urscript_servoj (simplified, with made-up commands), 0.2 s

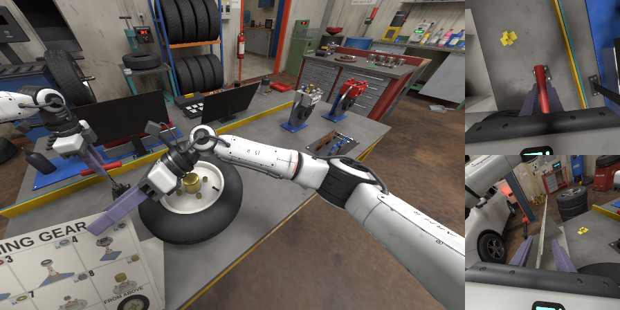R joints 70 0 -77 81 -58 56 -28, 299 262 1053, -51 77 -38, 82 29 -49, 50. L joints 110 56 -125 70 -73 77 121, 524 466 948, 0 0 -100, 92 39 0, 21. Torso joints 391. Base. Head 0 43. Camera 153 0 1366, 73 0 -68, 0 -100 0
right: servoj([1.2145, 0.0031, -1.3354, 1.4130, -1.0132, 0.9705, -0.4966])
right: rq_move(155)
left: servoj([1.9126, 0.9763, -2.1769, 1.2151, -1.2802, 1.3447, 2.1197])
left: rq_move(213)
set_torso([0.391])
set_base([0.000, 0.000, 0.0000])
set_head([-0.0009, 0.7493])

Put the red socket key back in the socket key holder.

right: servoj([1.2144, 0.0041, -1.3353, 1.4149, -1.0134, 0.9700, -0.4963])
left: servoj([1.8878, 0.9771, -2.1774, 1.2166, -1.2846, 1.3184, 2.1217])
left: rq_move(255)
set_base([0.000, 0.000, -0.0001])
